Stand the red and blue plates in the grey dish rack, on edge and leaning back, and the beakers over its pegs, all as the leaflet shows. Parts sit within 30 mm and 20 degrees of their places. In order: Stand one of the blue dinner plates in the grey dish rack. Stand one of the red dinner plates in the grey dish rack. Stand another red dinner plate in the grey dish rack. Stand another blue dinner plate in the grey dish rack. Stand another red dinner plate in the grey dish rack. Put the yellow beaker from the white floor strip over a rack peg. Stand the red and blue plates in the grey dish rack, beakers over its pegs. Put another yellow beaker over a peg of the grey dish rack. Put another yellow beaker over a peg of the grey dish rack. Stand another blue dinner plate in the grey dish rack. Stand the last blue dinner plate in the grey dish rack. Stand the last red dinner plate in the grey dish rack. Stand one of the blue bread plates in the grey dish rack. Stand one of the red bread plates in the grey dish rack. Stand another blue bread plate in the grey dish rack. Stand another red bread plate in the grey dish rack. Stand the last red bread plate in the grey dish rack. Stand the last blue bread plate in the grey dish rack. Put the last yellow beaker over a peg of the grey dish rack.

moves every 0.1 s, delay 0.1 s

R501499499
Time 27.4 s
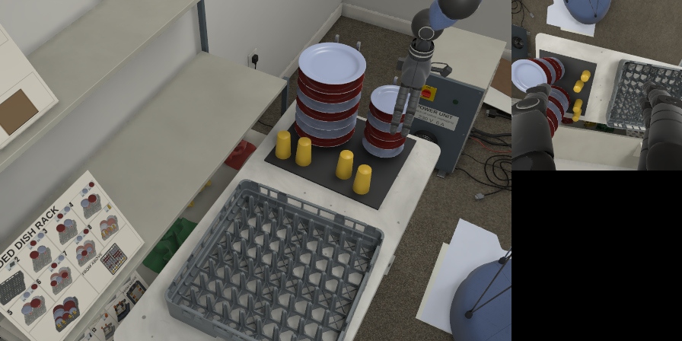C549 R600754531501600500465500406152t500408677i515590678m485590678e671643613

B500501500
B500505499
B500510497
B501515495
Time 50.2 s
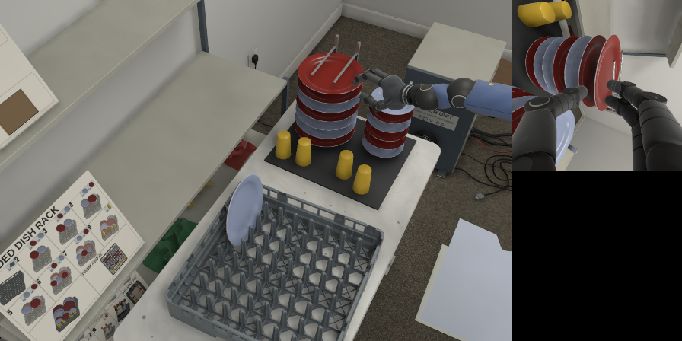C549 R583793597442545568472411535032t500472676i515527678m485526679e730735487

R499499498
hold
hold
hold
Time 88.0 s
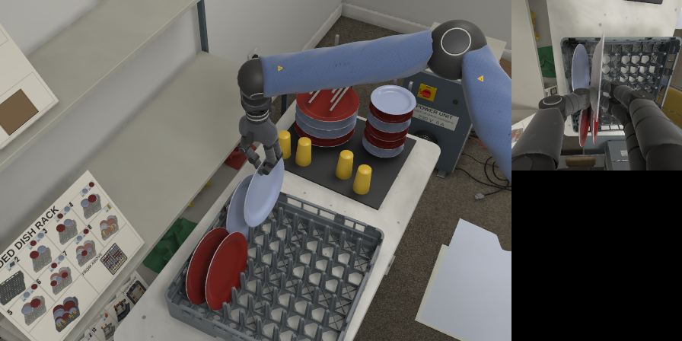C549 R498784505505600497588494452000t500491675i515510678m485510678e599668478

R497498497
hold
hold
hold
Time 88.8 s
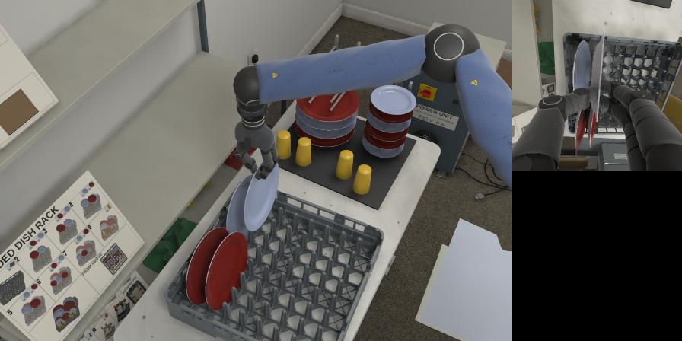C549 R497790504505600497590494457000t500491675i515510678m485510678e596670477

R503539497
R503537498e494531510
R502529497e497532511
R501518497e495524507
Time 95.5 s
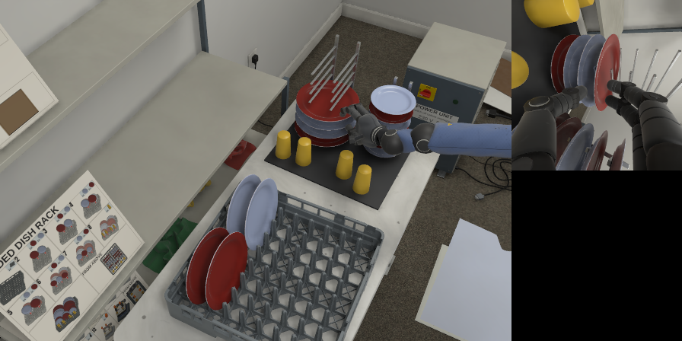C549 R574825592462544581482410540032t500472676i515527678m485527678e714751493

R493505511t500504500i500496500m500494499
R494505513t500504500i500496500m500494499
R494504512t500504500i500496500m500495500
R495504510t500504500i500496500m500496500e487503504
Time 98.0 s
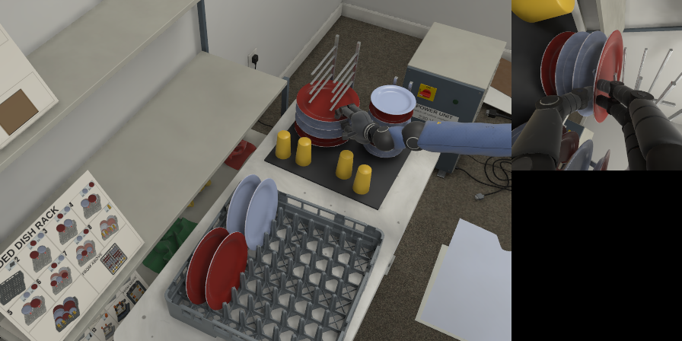C549 R570829600462543582482410539000t500487675i515508677m485508678e706754495

R498488477
R497483467
R496482462
R495481460e509493498
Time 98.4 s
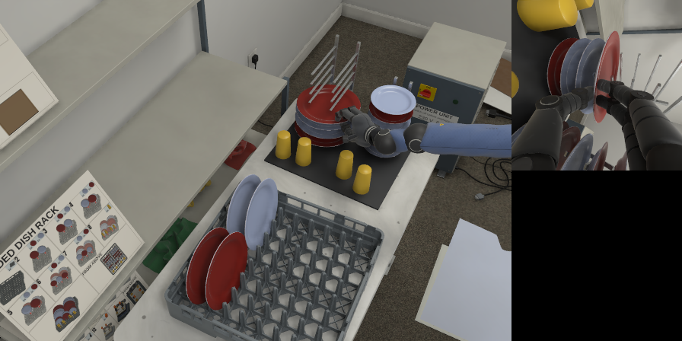C549 R570826593462543582482410539000t500488675i515508677m485508677e710753494

R495479461498500499500
R495472463495500498500
R495467465492500497500
R495464475490500495500e490481507
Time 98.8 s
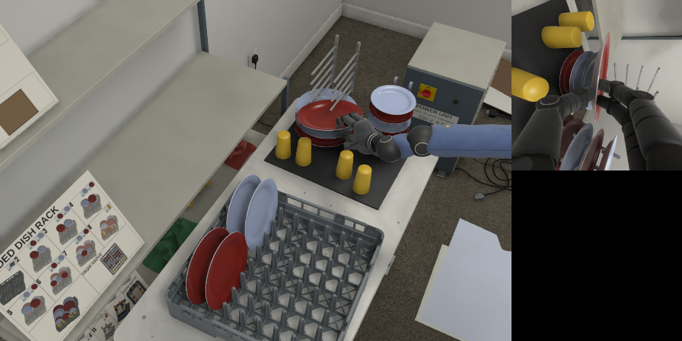C549 R568818577462546580481411542000t500488675i515509677m485508677e714749493

R496464485488500494500e481473511
R497465490487500494500e478474511
R498462489485500492500m500479489e473478512
R498454488482499490500e467474514
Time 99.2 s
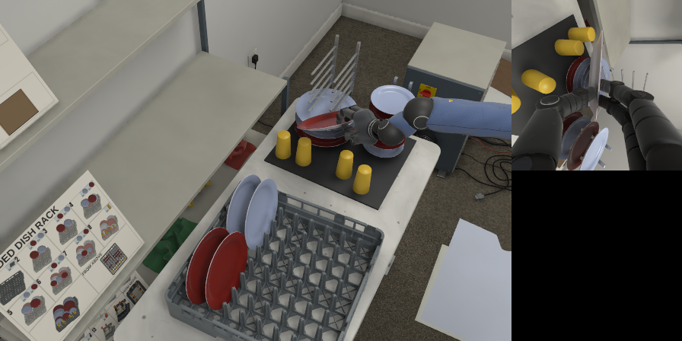C549 R567804569465560572474420554000t500489674i515509677m485508678e709740496

R497450487481495489500
R498457487485486490500
R498467486489477491500
R500475488493472493500
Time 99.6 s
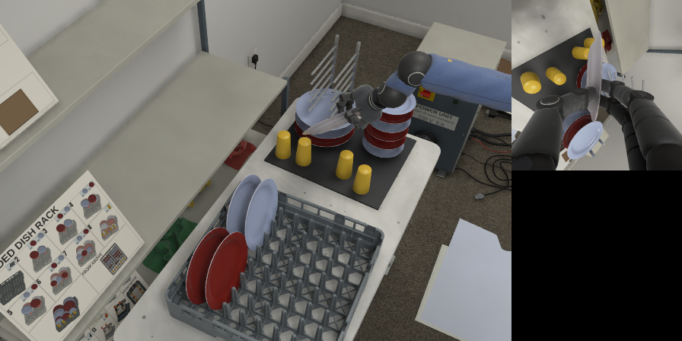C549 R566788563468579553458439567000t500489674i515509678m485508678e700730500

R498481487496471494500
R495486486498470495500
R492489482499470496500t500520490i500480490m500478489e502494500
R491492480500470496500
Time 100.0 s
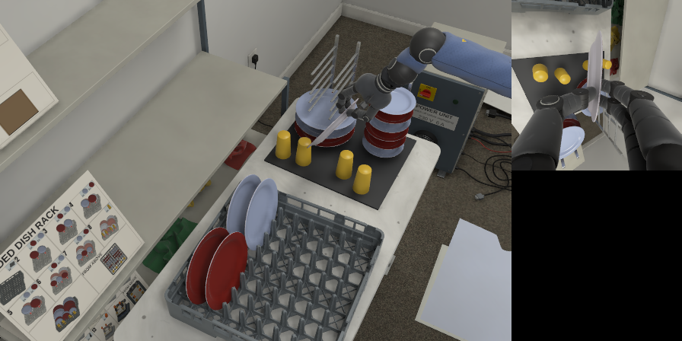C549 R565781557459585532429448547000t500489674i515509678m485508678e702727499

R490493478502470496500
R489495476503469496500
R489497476503470496500
R488498476503470496500
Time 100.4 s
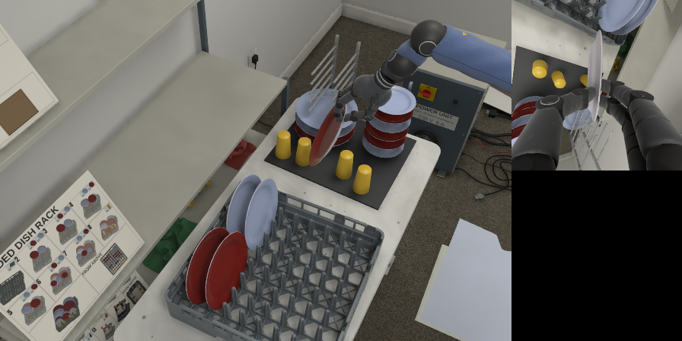C549 R561779548453587515413452510000t500489674i515509678m485508678e701725500

R488498477503470497500
R488499477504470497500
R488499477504470496500e487461502
R488499477505470496500e484451501
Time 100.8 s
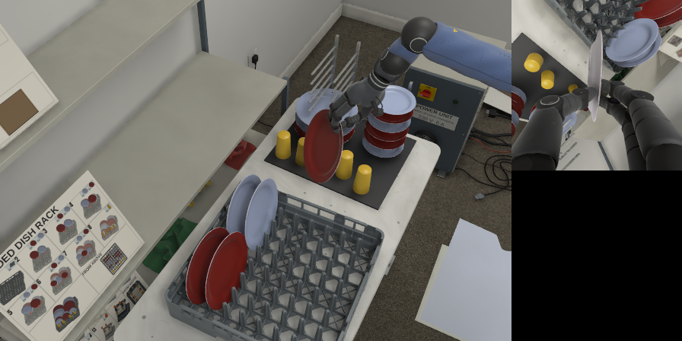C549 R557779539455589499415457470000t500489674i515509678m485508678e695724501

R488498475505467496500e479451501
R487500474505466496500e474460501
R487500477505469497500e474466500
R489501479505470497500e472472500
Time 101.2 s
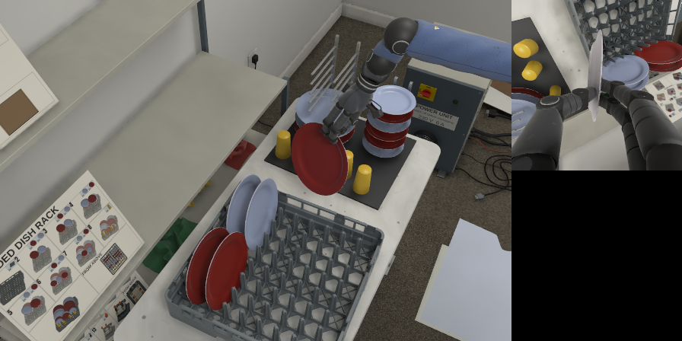C549 R552780529462592487435464434000t500489674i515509678m485508678e686706502

R489500478505470497500t500519491m500477488e469470499
R487501477506471497500e466474499
R485500477506471497500e463472497
R485500477505470497500e461471495
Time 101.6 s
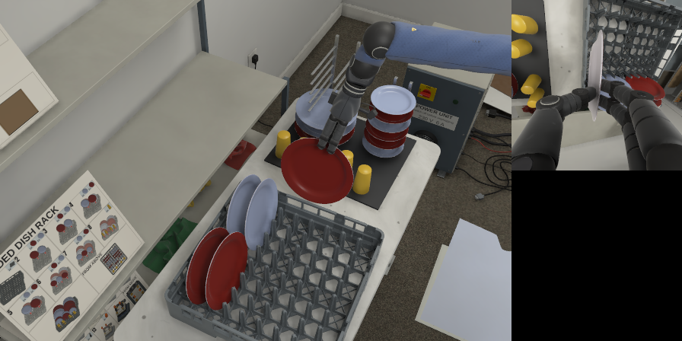C549 R547781521473594481468472410000t500489675i515509678m485508678e675694501

R484500478505470497500e460474494
R483501478506471498500
R481500478506471498500
R480501478505471498500
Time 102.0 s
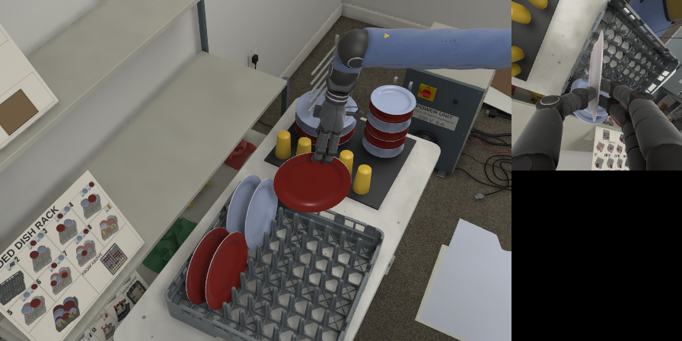C549 R541782512485597479509480402000t500489675i515509678m485508678e659683499

R477500479505471498500
R475501479505470499500e454484489
R471500480505470500500
R468500483505471500500
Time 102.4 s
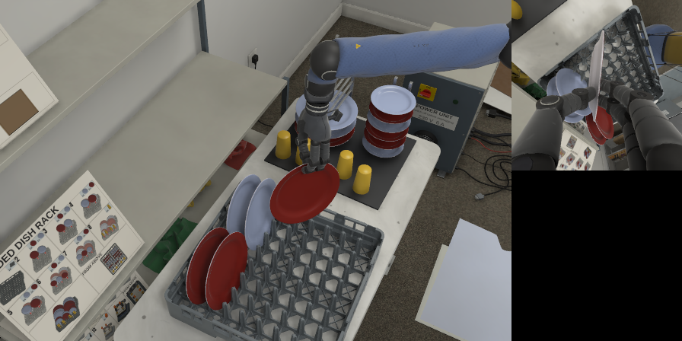C549 R532784504496598482549486414000t500489675i515509678m485508678e641676495

R464500486505471501500
R462500490504473502500
R464499494504477502500
R473498497503483502500
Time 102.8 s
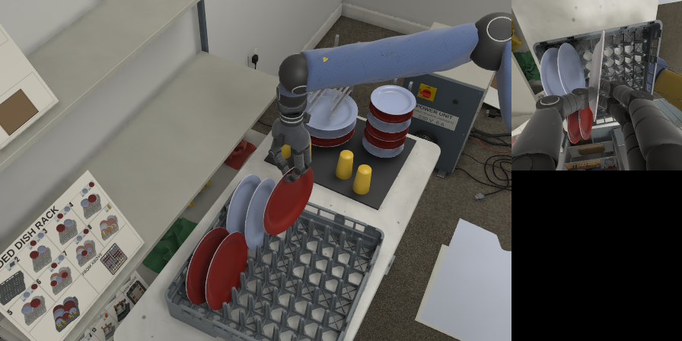C549 R517785498501599487580492441000t500489675i515509678m485508678e622671489

R482497499502489502500
R491497499501495501500
hold
hold
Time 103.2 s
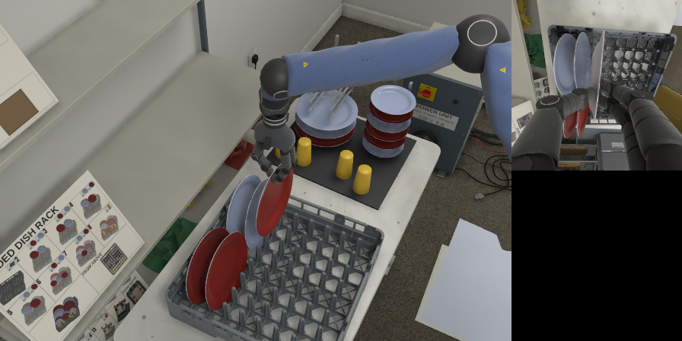C549 R508785498501599490590494456000t500489675i515509678m485507678e613670485

R501506499499498500500
R502516499498497498500
R502529498499497498500e487516502
R501535498e490521505
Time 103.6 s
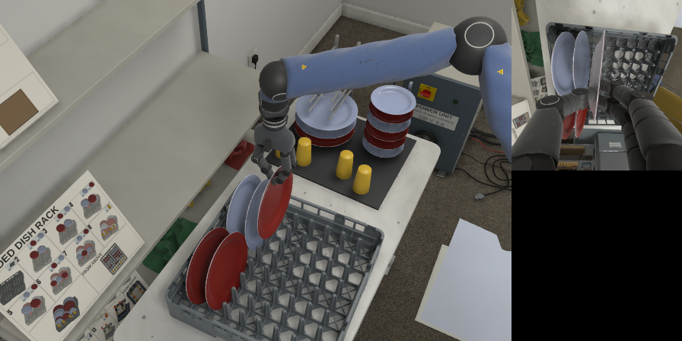C549 R509788498503599489591493458000t500489675i515509678m485507678e612672486

R503539497t500519491m500477487e493524507
R503536497
R502528498
R501518498
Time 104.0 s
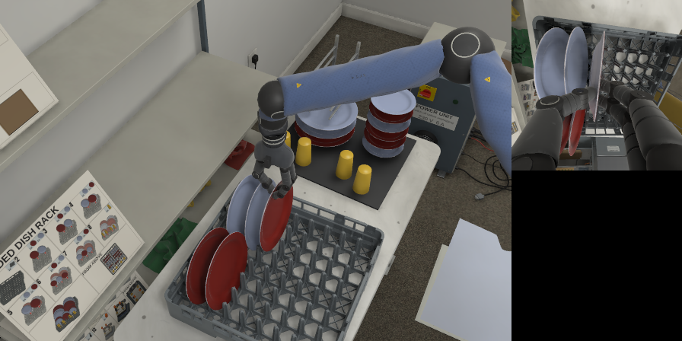C549 R510804498504599489591492459000t500488675i515509678m485507678e610680488

R500507498
R500500498500500500500
R500497498
hold
